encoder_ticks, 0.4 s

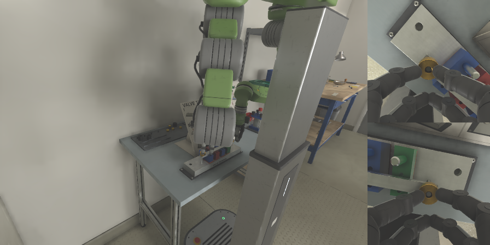R joints -71 -51 26 126 135 125 -75, 128 -66 110, 2 1 -100, 21 -98 0, 12, tips 17 -12 145, 18 16 145, -18 6 146, -18 -4 146. L joints -49 -56 13 139 141 116 -39, 131 140 110, 1 0 -100, 66 -75 0, 12, tips 20 12 145, 18 -16 145, -18 -5 146, -18 5 145. Torso joints 825. Base. Camera -329 688 551, 69 -60 -40, -64 -77 4
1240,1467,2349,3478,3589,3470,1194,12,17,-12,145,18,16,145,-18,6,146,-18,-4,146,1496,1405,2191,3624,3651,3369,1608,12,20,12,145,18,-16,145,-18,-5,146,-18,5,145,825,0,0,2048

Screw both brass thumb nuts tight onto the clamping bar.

1237,1483,2332,3475,3596,3472,1318,0,19,5,137,18,-12,132,-18,-21,130,-18,23,129,1510,1406,2189,3613,3663,3355,1547,0,18,-6,136,18,13,132,-18,23,128,-18,-22,129,824,0,0,2048
